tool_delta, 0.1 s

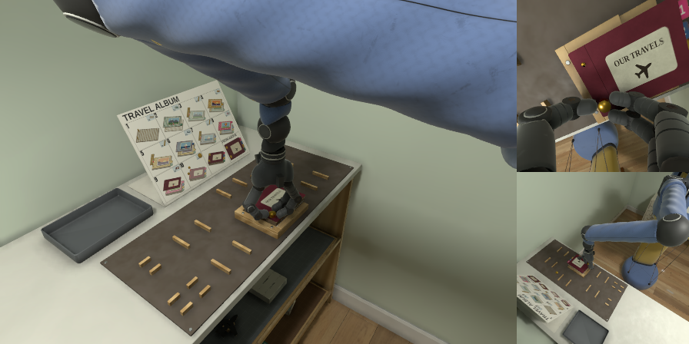R 34 588 717, 0 100 0, 92 0 40, 17, tips 0 -20 159, 15 19 160, -15 19 160. Base. Camera 633, 0 53 85, 100 0 0

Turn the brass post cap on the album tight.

R499501501500500451501t500499500i500500500m500500500
